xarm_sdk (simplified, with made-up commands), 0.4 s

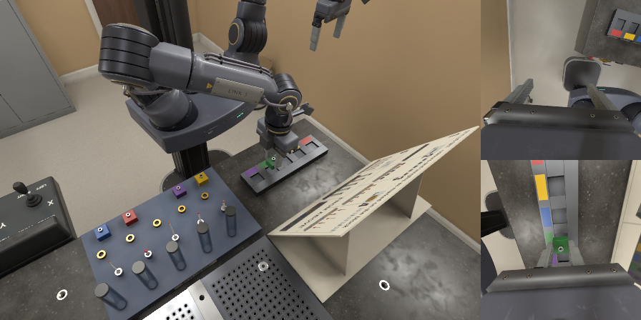R 450 -59 68, 0 0 -100, 99 -12 0, 29. L 311 301 240, 0 0 -100, 0 -100 0, 110. Base. Camera 762 -464 664, -48 43 -77, 67 74 0
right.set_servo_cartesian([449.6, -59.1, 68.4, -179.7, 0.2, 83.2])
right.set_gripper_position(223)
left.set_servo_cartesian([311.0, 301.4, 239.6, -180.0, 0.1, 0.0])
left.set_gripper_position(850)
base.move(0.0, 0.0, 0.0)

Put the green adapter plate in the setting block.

right.set_servo_cartesian([449.7, -60.5, 64.2, -179.7, 0.2, 83.2])
right.set_gripper_position(0)
left.set_servo_cartesian([310.9, 301.4, 239.4, -180.0, 0.0, 0.0])
